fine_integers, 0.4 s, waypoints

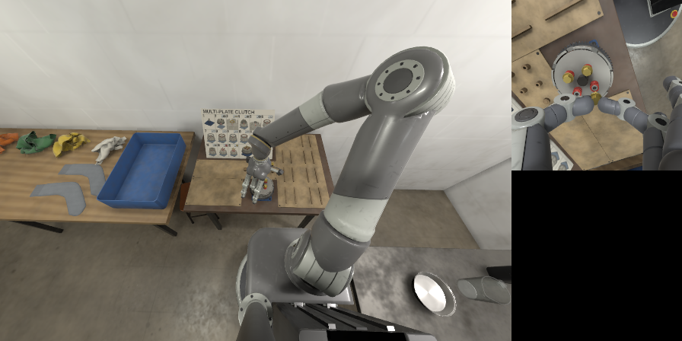R 419 154 147, -4 2 -100, -89 45 4, 4, tips 0 -16 159, 30 100 173, 0 12 160, -30 100 173. Camera 10 159 874, 55 1 -84, 3 -100 0
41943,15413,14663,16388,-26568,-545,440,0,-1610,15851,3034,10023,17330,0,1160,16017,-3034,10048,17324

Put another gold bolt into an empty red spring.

41952,15441,13711,16580,-26427,-548,0,0,-1162,15623,3034,10064,17316,0,630,15724,-3034,10052,17319
